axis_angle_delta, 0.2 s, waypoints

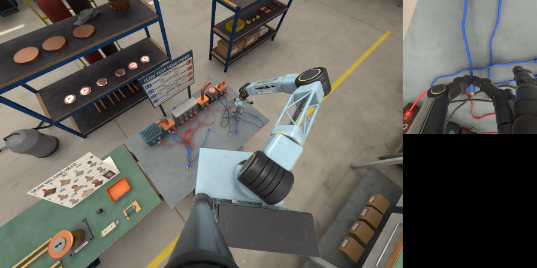R 740 -68 76, 1 0 -100, -98 20 -1, 0, tips 0 -7 175, 30 101 174, 0 12 177, -30 95 176. Base. Head 5 68. Camera -2 209 1180, 38 4 -92, 10 -100 0

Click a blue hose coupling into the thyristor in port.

position: 1.1 -1.7 -0.6; rotation: 0.00 0.00 -1.00 3.0; thumb: 0.0 1.9 -1.0; index: 0.0 -0.1 0.0; middle: 0.0 -2.9 -1.6; ring: 0.0 0.1 0.0
base: 0.0 0.0 0.0
head: -0.1 -0.1
